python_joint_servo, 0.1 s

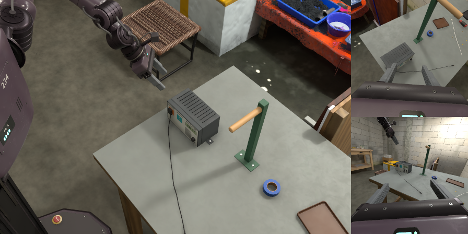R joints 20 64 -76 82 13 58 -147, 401 -197 198, 30 95 -7, 94 -28 20, 110. L joints 71 105 -93 129 -32 -20 -73, 431 389 323, 61 -2 -79, 6 -100 8, 66. Torso joints 931. Base. Camera 597 -515 1308, -8 60 -79, 99 13 0
right.servo_j([0.355, 1.112, -1.333, 1.440, 0.225, 1.017, -2.571])
right.gripper.move(0.110)
left.servo_j([1.231, 1.830, -1.626, 2.257, -0.558, -0.354, -1.266])
left.gripper.move(0.066)
torso.move(0.931)
base.move(0.000, 0.000, 0.000)

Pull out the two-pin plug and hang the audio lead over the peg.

left.servo_j([1.144, 1.716, -1.717, 2.197, -0.423, -0.538, -1.174])
left.gripper.move(0.061)
